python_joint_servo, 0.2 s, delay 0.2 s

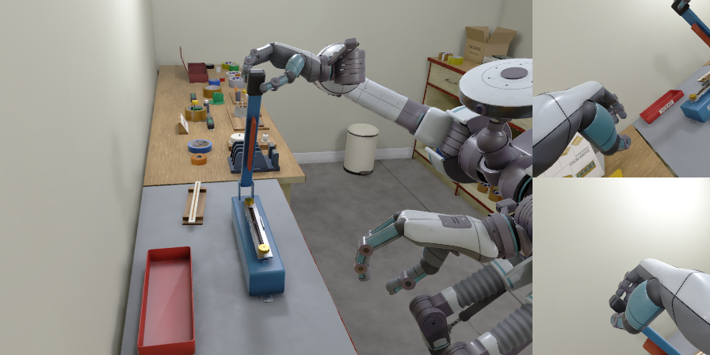R joints 147 46 -79 120 31 -78 132, 790 -68 462, 77 53 -35, 63 -66 41, 34, tips 22 28 153, 33 85 154, 9 79 152. L joints 132 93 -70 123 85 -46 20, 669 416 264, 48 -16 -86, -82 26 -51, 36, tips 21 -30 153, 34 -86 154, 9 -86 154. Torso joints 268. Base. Camera 967 921 708, -18 -88 -45, -98 19 3
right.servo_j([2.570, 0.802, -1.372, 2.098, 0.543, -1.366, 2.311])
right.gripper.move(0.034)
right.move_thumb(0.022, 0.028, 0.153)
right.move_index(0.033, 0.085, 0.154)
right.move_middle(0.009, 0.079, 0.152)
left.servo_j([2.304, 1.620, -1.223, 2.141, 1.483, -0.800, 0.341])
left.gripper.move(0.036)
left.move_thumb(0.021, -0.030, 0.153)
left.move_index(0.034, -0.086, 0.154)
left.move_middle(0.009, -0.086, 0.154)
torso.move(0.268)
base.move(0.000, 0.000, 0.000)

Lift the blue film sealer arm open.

right.servo_j([2.499, 1.003, -1.268, 2.096, 0.615, -1.187, 2.447])
right.gripper.move(0.019)
right.move_thumb(0.025, 0.064, 0.142)
right.move_index(0.032, 0.069, 0.150)
right.move_middle(0.008, 0.071, 0.149)
left.servo_j([2.303, 1.618, -1.224, 2.140, 1.480, -0.801, 0.342])
left.move_index(0.033, -0.086, 0.154)
left.move_middle(0.009, -0.086, 0.155)
